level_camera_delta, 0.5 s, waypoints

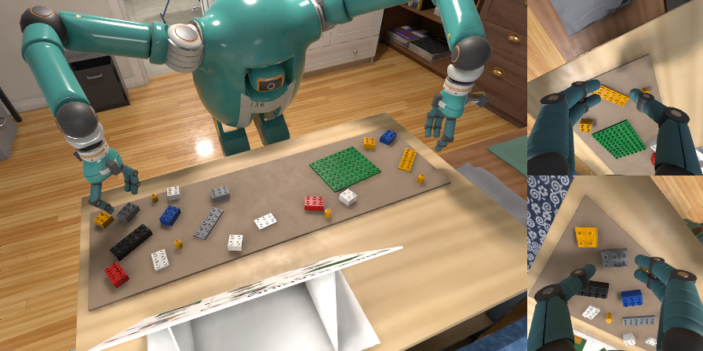R -388 583 533, 0 100 0, 44 0 90, 55, tips 0 -37 145, 12 35 146, -12 35 146. L 439 558 687, 0 100 -1, -10 -1 -100, 40, tips 0 29 145, 12 -28 146, -12 -28 146. Base. Camera 1436, -3 70 71, 100 5 0

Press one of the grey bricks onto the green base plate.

R502526498500499500501t500500500i500500500m500500500 L500500500500500500499t500500501i500500499m500500499 B500500500
